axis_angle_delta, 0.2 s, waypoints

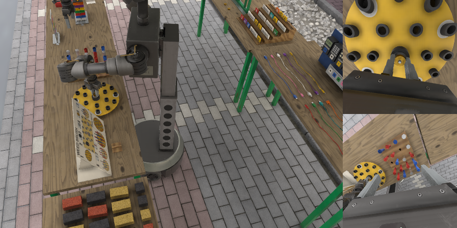R 566 -283 1217, 0 0 -100, 0 -100 0, 110. L 391 75 884, 0 0 -100, -88 48 0, 27. Base. Camera -72 1506 2343, -3 -66 -75, -100 0 4

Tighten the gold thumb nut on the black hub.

right position: 0.0 0.0 0.0
left position: 0.0 0.0 0.0; rotation: 0.00 0.00 -1.00 27.5; gripper: 1.3
base: 0.0 0.0 0.0
